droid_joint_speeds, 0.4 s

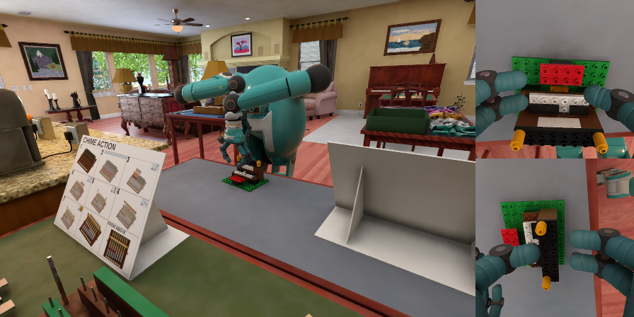R joints 89 26 -65 108 85 -99 -73, 339 42 163, 0 0 -100, -99 15 0, 25, tips 0 -22 129, 12 20 131, -12 20 131. L joints 95 48 -88 97 -86 75 -31, 465 104 103, 0 -1 -100, -16 -99 1, 48, tips 0 34 131, 12 -31 131, -12 -31 131. Torso joints 480. Base. Camera 1183 609 436, -78 -53 -33, -55 83 -4

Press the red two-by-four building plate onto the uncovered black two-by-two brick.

[0.00, 0.00, 0.00, 0.00, 0.00, 0.00, 0.00, 0.80, 0.000, 0.000, 0.000, 0.000, 0.000, 0.000, 0.000, 0.000, 0.000, 0.15, 0.03, 0.12, -0.24, 0.19, 0.21, -0.25, 0.66, 0.000, -0.007, -0.003, 0.000, 0.003, 0.000, 0.000, 0.003, 0.000, 0.000, 0.000, 0.000, 0.000]
